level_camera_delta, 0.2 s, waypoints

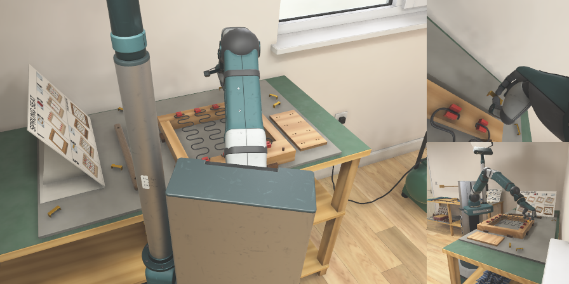R 34 716 1291, 12 99 9, -20 -6 98, 0, tips 18 34 106, 19 56 108, 6 44 69. Base. Camera 830, -1 61 79, 100 1 0

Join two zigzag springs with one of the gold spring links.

R472500453499496501499t501502499i501498499m500500500 B500500500
